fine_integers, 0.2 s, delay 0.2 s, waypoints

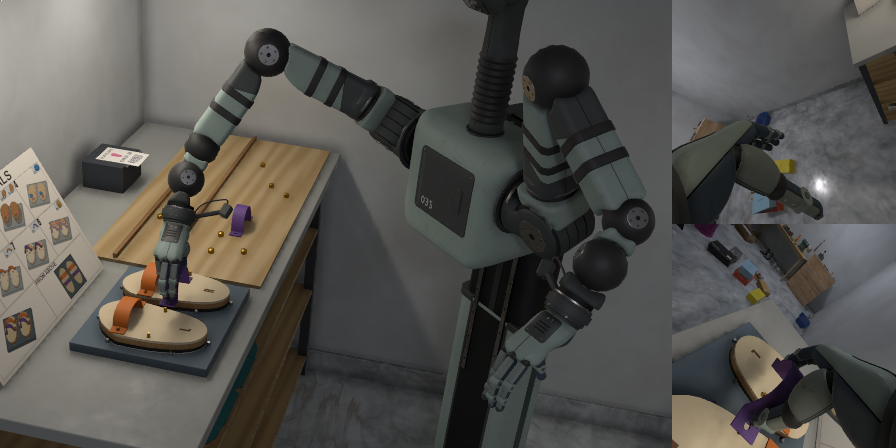R 521 -283 108, 0 0 -100, 69 72 0, 63, tips 13 1 104, 20 76 105, 5 76 106, -8 36 47. L 328 416 297, -1 -1 -100, -100 -1 1, 81, tips 13 10 103, 18 -89 104, 3 -90 105, -11 -90 102. Base. Camera 1121 1049 1051, -52 -71 -48, -83 54 9
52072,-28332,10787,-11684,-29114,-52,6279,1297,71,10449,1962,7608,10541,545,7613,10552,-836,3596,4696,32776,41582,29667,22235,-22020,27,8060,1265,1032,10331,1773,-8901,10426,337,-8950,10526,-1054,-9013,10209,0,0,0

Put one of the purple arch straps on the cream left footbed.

56046,-26048,9315,-11855,-29132,-129,4814,1370,1475,10530,1903,7035,10624,539,6960,10523,-833,3553,4730,32765,41603,29656,22204,-21990,89,8060,1261,1029,10332,1773,-8900,10427,337,-8949,10526,-1055,-9013,10209,3,-34,0
